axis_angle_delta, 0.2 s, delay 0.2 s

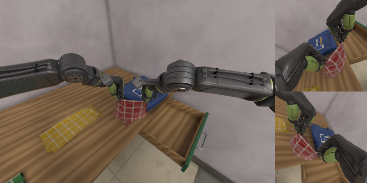R 465 -28 993, 10 14 -98, 95 27 14, 0, tips 14 43 124, 22 52 126, 4 52 124, -13 47 122, -28 49 109. L 481 86 995, 6 -16 -99, -84 53 -14, 0, tips 15 -40 125, 22 -51 126, 4 -48 126, -13 -47 121, -27 -49 109. Base. Head 0 36. Camera 115 8 1295, 81 0 -59, 0 -100 1

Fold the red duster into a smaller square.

right position: 0.1 -0.1 -0.1; rotation: 0.78 0.63 0.04 0.1; gripper: 0.1; thumb: 0.7 3.9 -2.4; index: -0.4 -2.7 -1.3; middle: 0.1 -0.8 -0.4; ring: 0.0 0.1 0.0; little: 0.0 0.1 0.0
left position: 0.0 -0.1 -0.1; rotation: 0.78 0.60 0.16 0.1; thumb: 0.6 -4.2 -2.4; index: -0.4 2.7 -1.4; middle: 0.1 1.3 -0.8; little: 0.0 0.0 0.0
base: -2.4 -0.6 8.1
head: 0.0 0.1
